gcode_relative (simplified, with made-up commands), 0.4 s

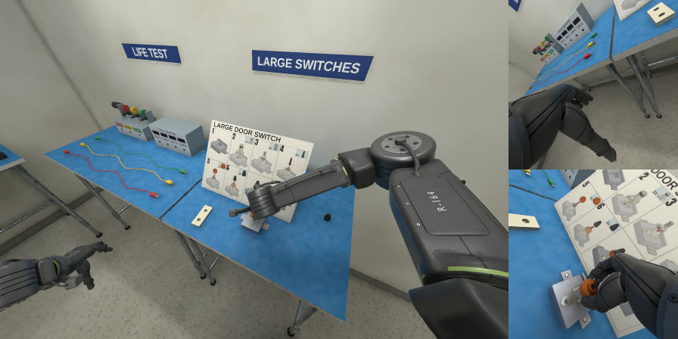R 501 -86 60, -1 1 -100, 100 -9 -1, 23, tips 12 21 104, 20 57 106, 5 57 105, -8 34 49, -18 34 44. L 416 386 36, -1 0 -100, -100 0 1, 81, tips 13 10 103, 18 -89 104, 3 -90 105, -11 -90 102, -24 -88 86. Base. Head -10 40. Camera 150 -27 568, 75 -13 -65, -17 -99 -1

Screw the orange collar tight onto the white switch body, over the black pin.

T1 G91 G1 X1.5 Y-0.5 Z-0.1 A0.1 B0.0 C-36.0 S8.8
